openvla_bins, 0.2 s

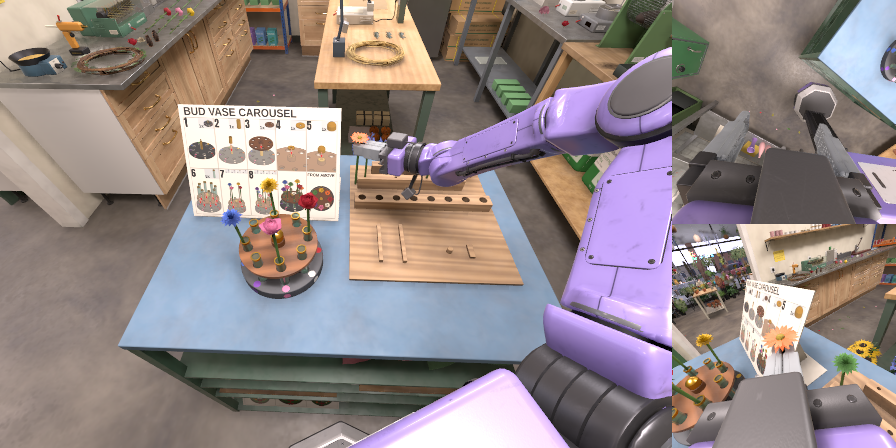R 58 -182 697, -83 -29 48, 54 -63 56, 5. L -543 87 178, 0 65 76, 92 -29 25, 94. Base. Head -23 50. Camera 635, 0 -65 -76

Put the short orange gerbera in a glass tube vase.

99 141 109 127 110 107 17 128 128 128 128 128 128 255 128 128 128 128 128
